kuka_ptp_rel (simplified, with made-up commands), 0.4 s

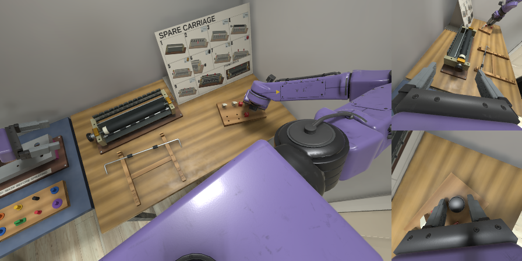R joints 61 104 79 125 20 68 88, 325 -526 844, 21 -40 -89, -88 -47 0, 50. L joints 112 28 13 68 61 -80 75, 594 210 972, 5 -87 -50, -100 -6 0, 94. Torso joints 801. Base. Head -36 63. Camera 101 -37 1497, 37 -27 -89, -59 -81 0

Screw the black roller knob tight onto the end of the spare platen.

R: PTP_REL {A1 0.22, A2 0.54, A3 0.36, A4 0.46, A5 0.35, A6 0.39, A7 -0.66}
R: GRIP(0.0)
